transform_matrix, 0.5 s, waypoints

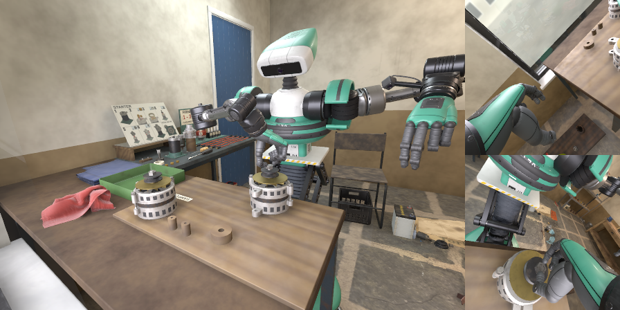R 402 71 148, 0 0 -100, -88 48 0, 10, tips 18 29 107, 18 63 108, 7 44 72, -10 40 64, -21 39 58. L 400 419 220, 1 0 -100, -98 22 -1, 68, tips 15 -5 124, 24 -88 125, 6 -88 125, -10 -40 66, -21 -39 59. Base. Camera 1018 360 371, -79 -56 -25, -57 82 -5
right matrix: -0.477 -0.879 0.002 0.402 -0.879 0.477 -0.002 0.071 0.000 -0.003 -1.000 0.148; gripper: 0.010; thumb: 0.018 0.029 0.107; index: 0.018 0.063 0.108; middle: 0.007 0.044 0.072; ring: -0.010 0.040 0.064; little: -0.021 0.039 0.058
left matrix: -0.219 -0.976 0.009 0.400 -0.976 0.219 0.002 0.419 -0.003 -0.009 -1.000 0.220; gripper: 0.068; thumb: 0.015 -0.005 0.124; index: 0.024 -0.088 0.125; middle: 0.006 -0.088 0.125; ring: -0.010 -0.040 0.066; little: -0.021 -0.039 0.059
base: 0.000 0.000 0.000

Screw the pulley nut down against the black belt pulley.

right matrix: -0.999 -0.038 -0.004 0.402 -0.038 0.999 -0.007 0.069 0.004 -0.007 -1.000 0.148; gripper: 0.000; thumb: 0.018 0.041 0.102; index: 0.020 0.050 0.102; middle: 0.007 0.044 0.066; ring: -0.010 0.040 0.059; little: -0.021 0.039 0.054
left matrix: -0.219 -0.976 0.009 0.400 -0.976 0.219 0.002 0.419 -0.004 -0.008 -1.000 0.220; index: 0.023 -0.088 0.125; little: -0.021 -0.040 0.059
